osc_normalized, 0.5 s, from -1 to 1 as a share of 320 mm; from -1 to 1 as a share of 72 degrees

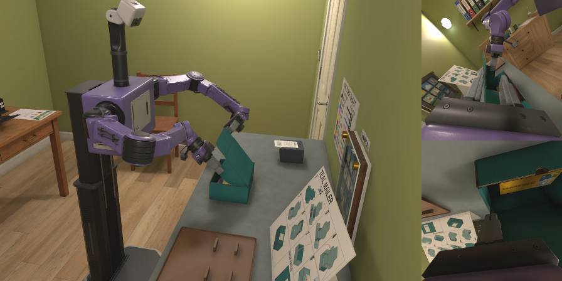R 490 -104 134, 72 -1 -69, 3 100 2, 2. L 486 125 206, -13 -99 -8, -65 15 -74, 36. Base. Camera 694 -1318 795, -18 90 -40, 98 20 2

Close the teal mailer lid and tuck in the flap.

[0.000, 0.000, 0.000, 0.003, -0.004, -0.001, 0.49, -0.006, -0.106, 0.031, -0.089, 0.074, -0.005, 1.00, 0.000, 0.000, 0.000]
